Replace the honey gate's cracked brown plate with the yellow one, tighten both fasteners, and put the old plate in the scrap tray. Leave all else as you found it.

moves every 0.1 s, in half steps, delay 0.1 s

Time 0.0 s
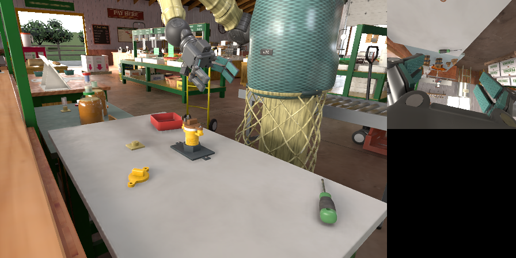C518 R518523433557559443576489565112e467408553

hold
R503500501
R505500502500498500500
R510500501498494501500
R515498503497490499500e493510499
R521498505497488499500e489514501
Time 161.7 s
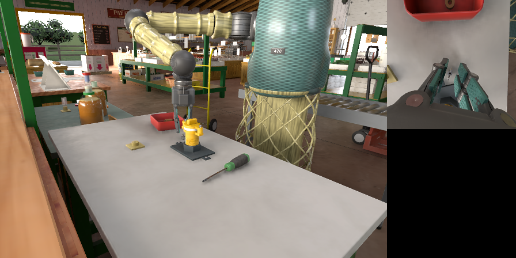C518 R490572472499600500600501509023e432473569

R501522497e501518497
R503512501e499516503
R501506502e500504500
hold
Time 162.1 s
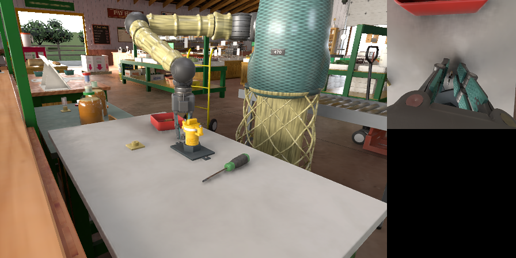C518 R490577471500600500600500509021e432476568

R502500499
hold
R500498500500500500487
hold
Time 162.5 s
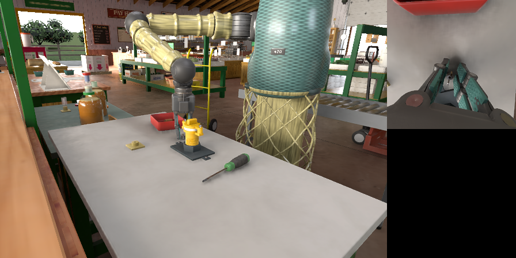C518 R490577471499600500600501509021e432476567

R502500499
hold
hold
R501500502500500500496
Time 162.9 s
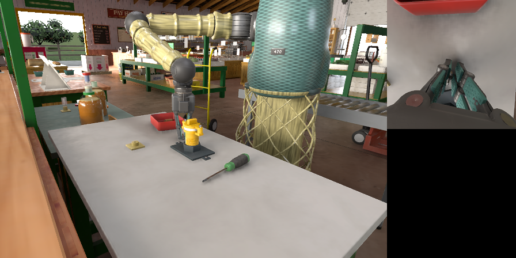C518 R490577471499600500600501509012e432476567

hold
hold
R502500499
R502494499
R502486499
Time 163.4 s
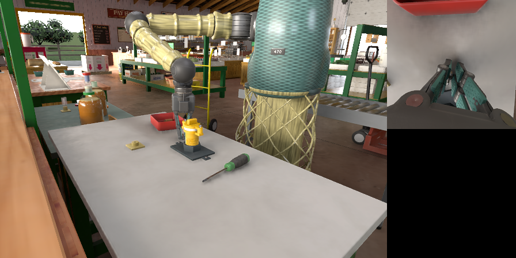C518 R490577471500600500600500509012e432476567

R502468499
R501450497500498500500e499482510
R501430490e499476507
R501416481500496500500e502470499
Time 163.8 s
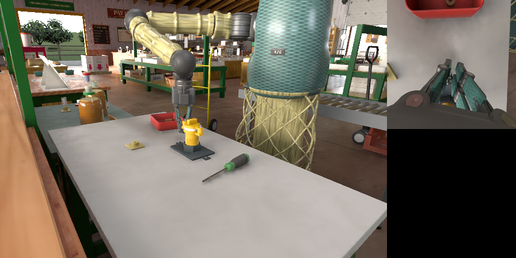C518 R490569471500600500600500509012e432473569

R503414464500494500500
R506430449502494499500
R507448442
R506464449500498500500
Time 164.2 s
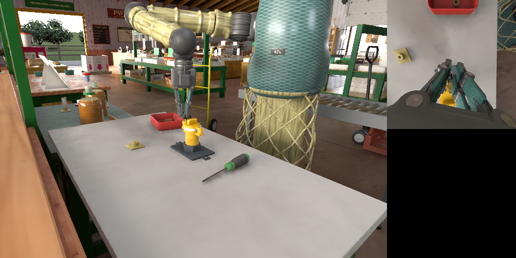C518 R491552462500600500599500513012e433466565

R504478466e505498477
R501490486e501504493
R501498497500498500500
hold
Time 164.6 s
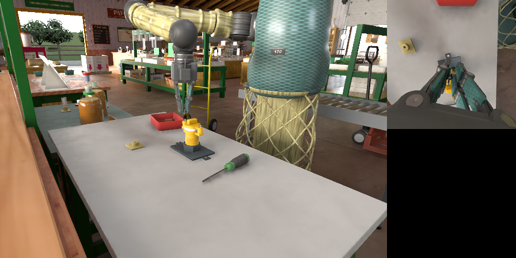C518 R491548456500600500599500514012e434464559

hold
R502504495
R502510487
R503512485
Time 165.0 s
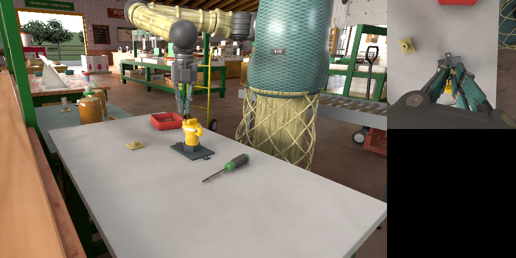C518 R491549456500600500599500514012e434464559

R502510487
R502504492
hold
hold
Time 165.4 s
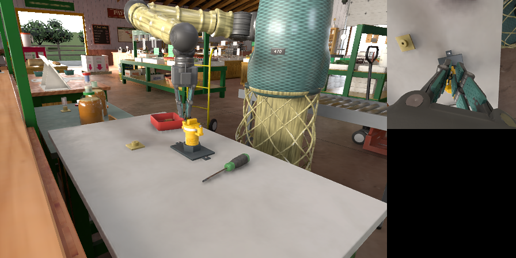C518 R491551453500600500599500514012e435464556

hold
R501500502
R501502502
R500504500
R502508499
R502510499
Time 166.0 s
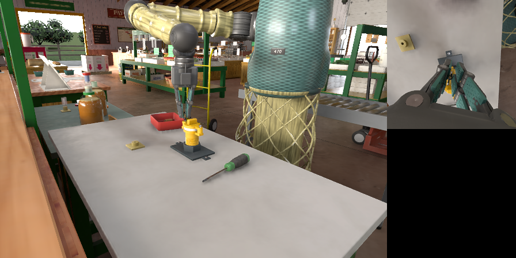C518 R491551453500600500599500514012e435464556

R502512499
R500500500
hold
hold
